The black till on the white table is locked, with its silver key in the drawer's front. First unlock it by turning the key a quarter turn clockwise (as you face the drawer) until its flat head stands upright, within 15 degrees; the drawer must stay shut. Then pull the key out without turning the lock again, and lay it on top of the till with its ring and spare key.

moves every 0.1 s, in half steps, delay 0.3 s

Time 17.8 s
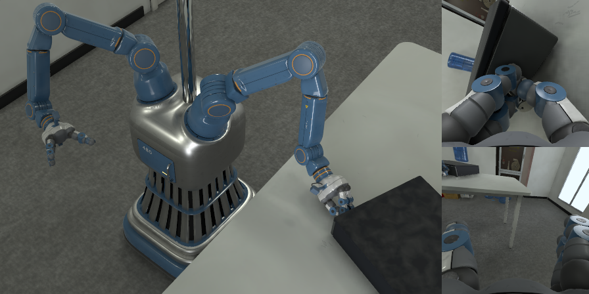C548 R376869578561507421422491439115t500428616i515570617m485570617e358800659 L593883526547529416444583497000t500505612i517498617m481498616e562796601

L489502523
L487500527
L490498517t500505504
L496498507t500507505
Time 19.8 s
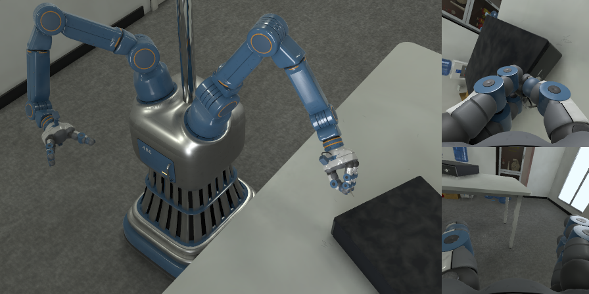C548 R375869578561507421422491439115t500428616i515570617m485570617e358800659 L594855528528557423425563519000t500514616i516500616m482504613e531770597

L532504454517488519500
L535514453518486520500
L535526449517482522500e549546459
L534538446517478522500e552556454
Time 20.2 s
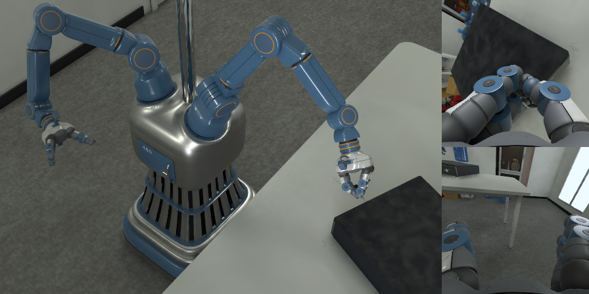C548 R375869578561507421422491439115t500428616i515570617m485570617e358800659 L601852518524570432415549521000t500514616i516500616m482504613e539775596

L531542451517476519500e547560451
L524540459515478518500e539558458
L515528474509484512500e527542470
L508516486505490507500e515524483
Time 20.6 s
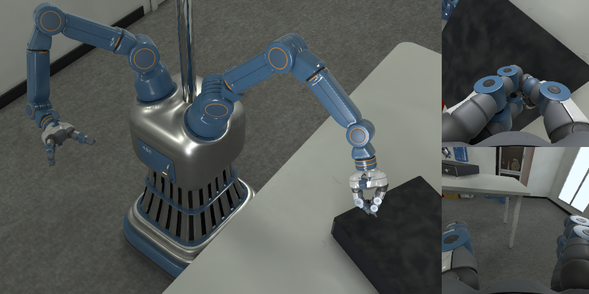C548 R375869578561507421422491439115t500428616i515570617m485570617e358800659 L609857508520580444407534516000t500514616i516500616m482504613e547783589

L503506495
hold
hold
hold
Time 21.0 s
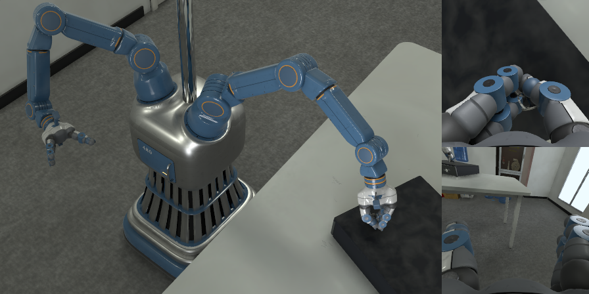C548 R375869578561507421422491439115t500428616i515570617m485570617e358800659 L612864502518587453403523506000t500513616i516500616m482504613e554793582

hold
hold
hold
hold
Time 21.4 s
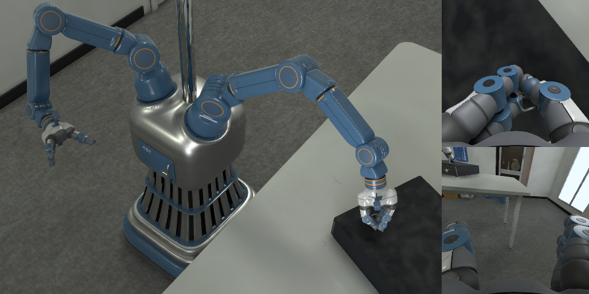C548 R375869578561507421422491439115t500428616i515570617m485570617e358800659 L612864502518587453403523506000t500513616i516500616m482504613e554793582

hold
hold
hold
hold
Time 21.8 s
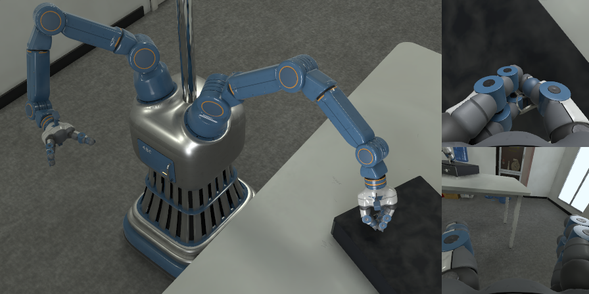C548 R375869578561507421422491439115t500428616i515570617m485570617e358800659 L612864502518587453403523506000t500513616i516500616m482504613e554793582

hold
hold
hold
hold
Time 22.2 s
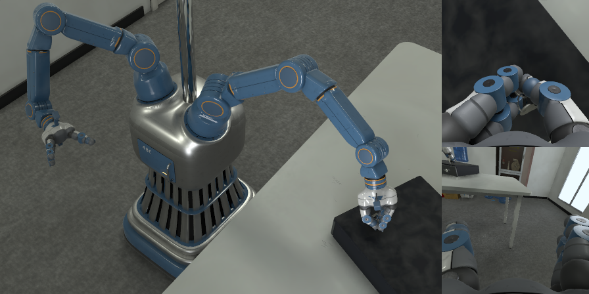C548 R375869578561507421422491439115t500428616i515570617m485570617e358800659 L612864502518587453403523506000t500513616i516500616m482504613e554793582

hold
hold
hold
hold
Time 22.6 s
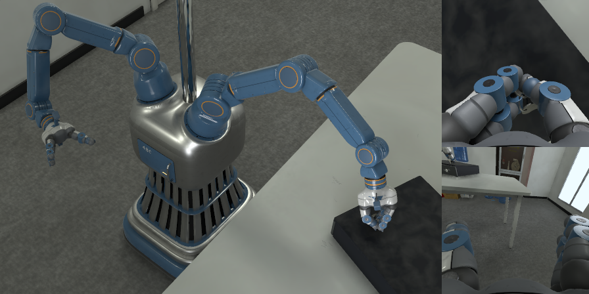C548 R375869578561507421422491439115t500428616i515570617m485570617e358800659 L612864502518587453403523506000t500513616i516500616m482504613e554793582

hold
hold
hold
hold
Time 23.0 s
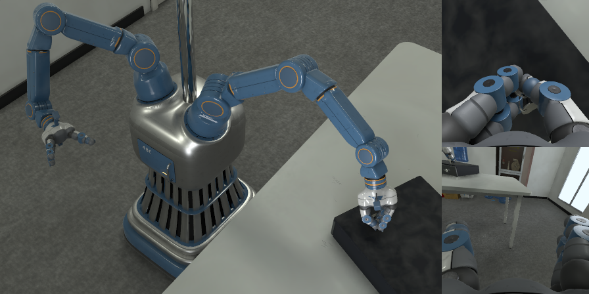C548 R375869578561507421422491439115t500428616i515570617m485570617e358800659 L612864502518587453403523506000t500513616i516500616m482504613e554793582

hold
hold
hold
hold
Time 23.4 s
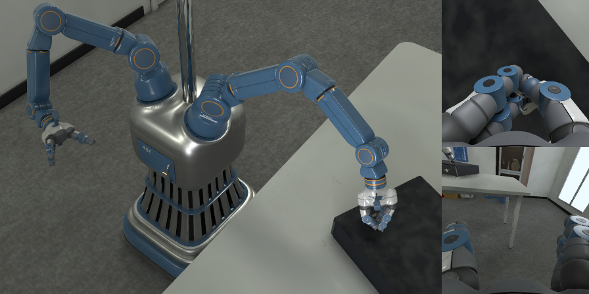C548 R375869578561507421422491439115t500428616i515570617m485570617e358800659 L612864502518587453403523506000t500513616i516500616m482504613e554793582

hold
hold
hold
hold
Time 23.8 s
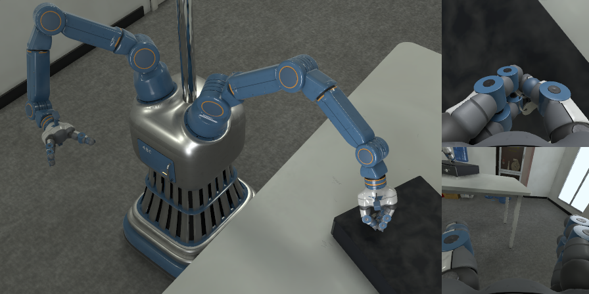C548 R375869578561507421422491439115t500428616i515570617m485570617e358800659 L612864502518587453403523506000t500513616i516500616m482504613e554793582

hold
hold
hold
hold
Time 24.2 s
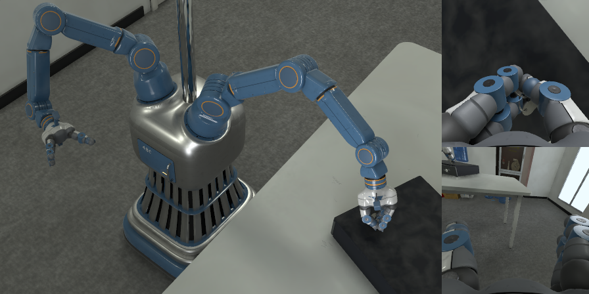C548 R375869578561507421422491439115t500428616i515570617m485570617e358800659 L612864502518587453403523506000t500513616i516500616m482504613e554793582

L500502500m502500500
L500504500t500499500m501500500
L499500502t500501500m500499500e505502507
L498488503i500499501m500499501e503498511
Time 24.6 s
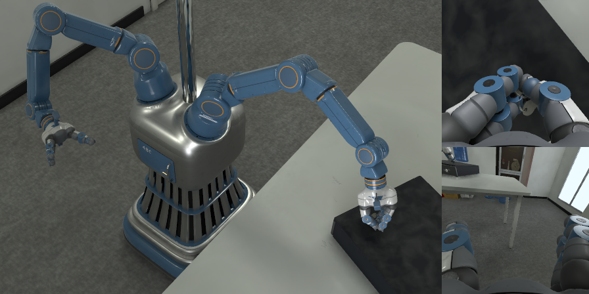C548 R375869578561507421422491439115t500428616i515570617m485570617e358800659 L612864502518587453403523506000t500513616i516500616m482504613e554793582

L498472508t500502499i500498501m501498501e498488515
L492456514t500503499i500497501m501497502e492478521
L488442525t500505500i500496502m501495503e485468533
L480432537t500510500i500489503m502485504e477460542
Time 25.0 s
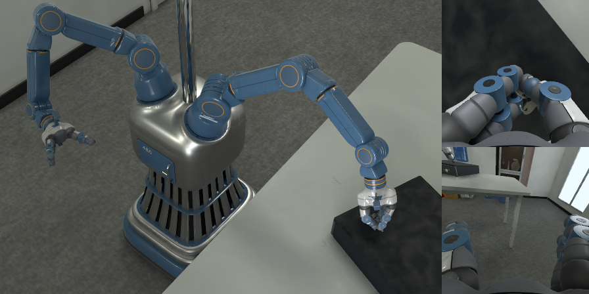C548 R376869578561507421422491439115t500428616i515570617m485570617e358800659 L612863502518587453403523506000t500515616i516499616m481504613e554792584

L474426548t500513499i500481501m503472500e463448543
L469430556t500508499m503477501
L465438560t500502500i500485501m502483502
L467450557t500497501i500491501
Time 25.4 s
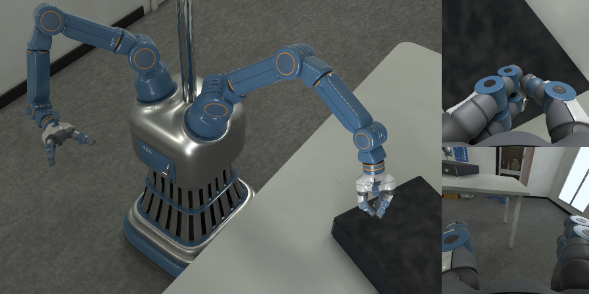C548 R376869578561507421422491439115t500428616i515570617m485570617e358800659 L609851507518586453403523506000t500519616i516498617m482501615e551786590

L480472535t500495501
Lm500499501
hold
hold
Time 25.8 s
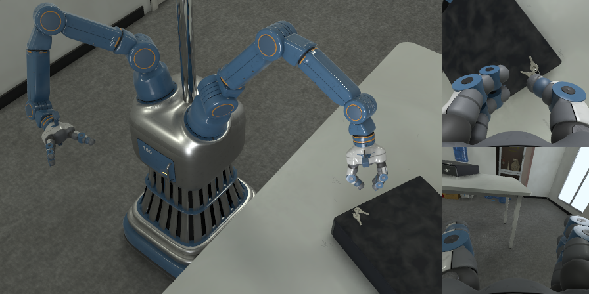C548 R375869578561507421422491439115t500428616i515570617m485570617e358800659 L602837521519586453403524506021t500525616i516482618m484480617e534772596

hold
hold
hold
hold
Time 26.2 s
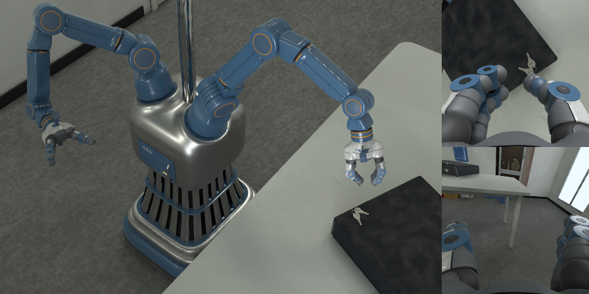C548 R376869578561507421422491439115t500428616i515570617m485570617e358800659 L601837521518586453403523506019t500522616i516480618m484480617e534772596

hold
hold
hold
hold
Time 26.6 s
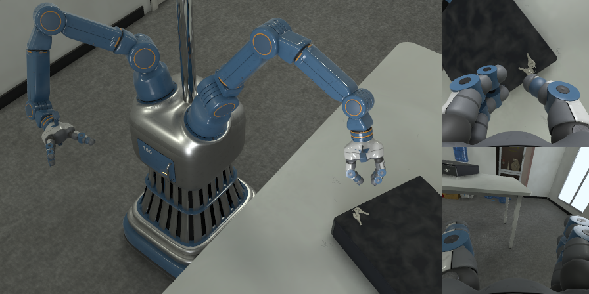C548 R375869578561507421422491439115t500428616i515570617m485570617e358800659 L601837521518587453403523506019t500522616i516480618m484480617e535772596

hold
hold
hold
hold
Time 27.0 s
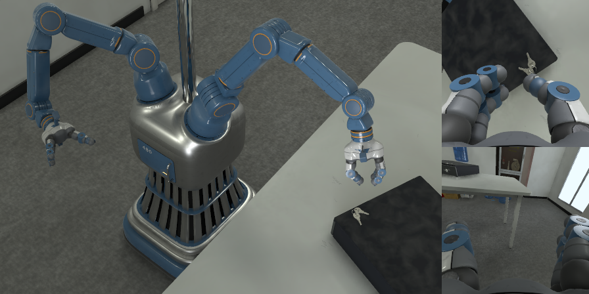C548 R375869578561507421422491439115t500428616i515570617m485570617e358800659 L602837521518587453403523506019t500522616i516480618m484480617e535772596

done
